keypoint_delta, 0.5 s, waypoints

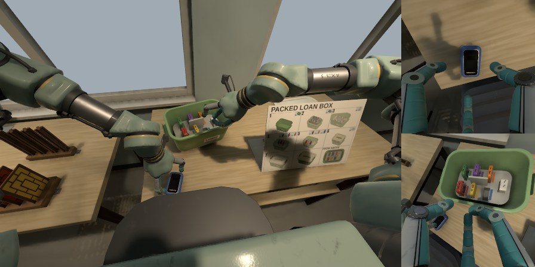R 50 352 384, -49 79 36, 87 49 11, 23, tips 0 -39 147, 8 5 146, -9 5 147. L -124 488 216, 6 100 2, 91 -6 40, 91, tips 0 54 147, 47 -27 147, -46 -27 146. Base. Head -9 49. Camera 1393, 0 76 66, 100 0 0

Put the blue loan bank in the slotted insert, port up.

R500500500496497499503502500t500500500i500501500m500500500 L518588492486508496485493496i500499500m500500500 B500500500
